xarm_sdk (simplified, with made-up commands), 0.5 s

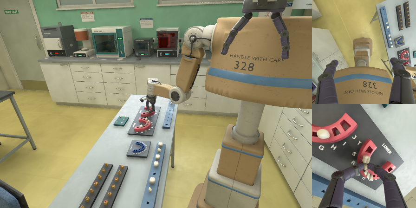R -99 -621 45, -10 -20 -97, -48 -85 23, 5, tips 0 -8 144, 0 14 147. L 281 -41 575, 0 0 -100, 0 -100 0, 126, tips 0 75 146, 0 -74 147. Base. Camera 839 -35 679, -77 -44 -46, -48 88 -3
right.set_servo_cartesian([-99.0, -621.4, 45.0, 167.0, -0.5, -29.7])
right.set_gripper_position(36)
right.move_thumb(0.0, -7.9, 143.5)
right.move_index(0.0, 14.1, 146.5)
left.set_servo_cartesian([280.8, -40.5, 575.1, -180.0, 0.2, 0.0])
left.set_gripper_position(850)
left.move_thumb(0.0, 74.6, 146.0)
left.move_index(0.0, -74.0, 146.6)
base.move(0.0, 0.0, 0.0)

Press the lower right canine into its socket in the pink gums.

right.set_servo_cartesian([-98.9, -621.4, 49.8, 167.5, -0.4, -29.8])
right.set_gripper_position(0)
right.move_thumb(0.0, 15.3, 130.9)
right.move_index(0.0, -26.5, 120.4)
left.set_servo_cartesian([280.6, -43.3, 575.5, -179.9, 0.1, 0.0])
base.move(0.0, -0.1, 0.0)
